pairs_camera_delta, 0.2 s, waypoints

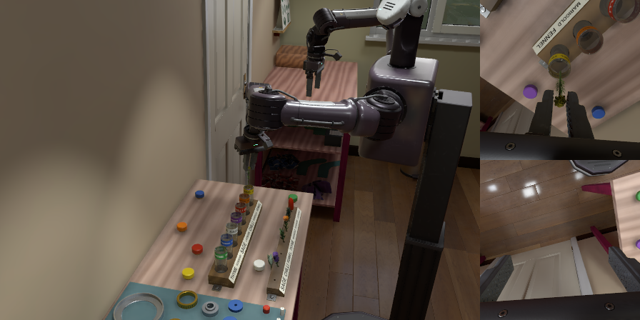R 294 -283 1806, -1 90 44, -41 40 -82, 110. L 31 22 1582, -10 81 57, -89 18 -41, 15. Base. Camera 912, 1 -90 -44

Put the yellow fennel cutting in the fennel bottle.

R: position x=+0 y=+0 z=+0 | L: position x=+3 y=+25 z=+10 rotation rx=+1.6 ry=-0.3 rz=+0.6 grip=-1 | base forward=+0 left=+0 turn_left=+0.0
